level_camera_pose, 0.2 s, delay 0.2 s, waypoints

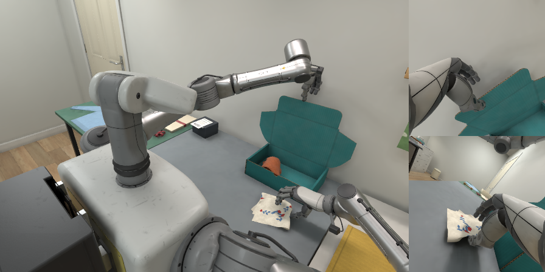R 309 672 611, -34 88 32, -64 -47 61, 50, tips 13 17 134, 25 84 135, 6 83 135, -12 83 131. L 435 341 915, 15 98 14, -72 20 -66, 52, tips 13 -17 134, 25 -84 135, 7 -85 135, -12 -85 131. Base. Camera 724, 0 51 86, 100 -1 0
R577668403466588532436453561050t500500500i500500500m500500500r500500500 L609585479515598514428520434052t500500500i500500500m500500500r500500500 B500500500

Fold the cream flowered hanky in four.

R588652400489599510428485568050t500499500i500501499m501501501r500501500 L609585479515598514427520435052r500501500 B501500500
